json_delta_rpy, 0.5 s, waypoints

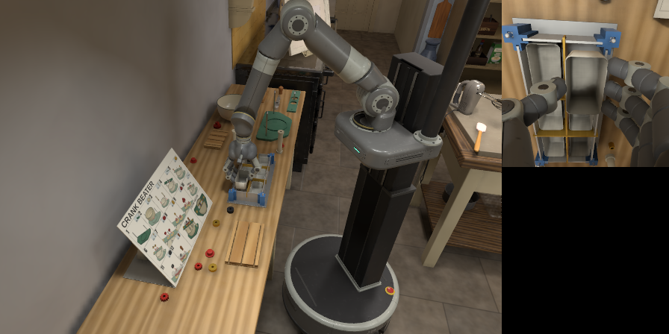R 492 -188 109, 3 -2 -100, 87 -49 3, 44, tips 0 -35 175, 30 33 178, 0 33 178, -30 32 178. Base. Camera 847 910 1036, -27 -75 -61, -94 33 1

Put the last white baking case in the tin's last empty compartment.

{"arm": {"position": {"x": -0.5, "y": 0.9, "z": -28.1}, "rotation": {"roll": -0.4, "pitch": -0.6, "yaw": 0.4}, "thumb": {"thumb_x": 0.0, "thumb_y": -1.1, "thumb_z": 0.0}, "index": {"index_x": 0.0, "index_y": 1.0, "index_z": 0.0}, "middle": {"middle_x": 0.0, "middle_y": 1.0, "middle_z": 0.0}, "ring": {"ring_x": 0.0, "ring_y": 1.0, "ring_z": 0.0}}}
